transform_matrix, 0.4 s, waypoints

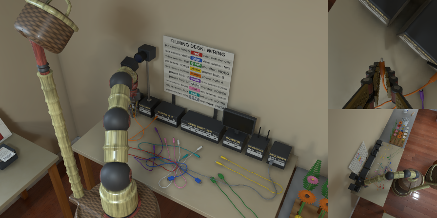R 676 396 933, 0 0 -100, 68 -73 -1, 11. Base. Camera -595 -626 2271, 66 41 -63, 52 -85 -1
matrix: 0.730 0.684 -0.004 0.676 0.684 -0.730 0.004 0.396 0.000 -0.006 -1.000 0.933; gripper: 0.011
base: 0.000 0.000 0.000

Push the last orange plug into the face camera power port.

matrix: 0.971 0.238 -0.006 0.670 0.238 -0.971 -0.001 0.363 -0.006 0.000 -1.000 0.938; gripper: 0.000
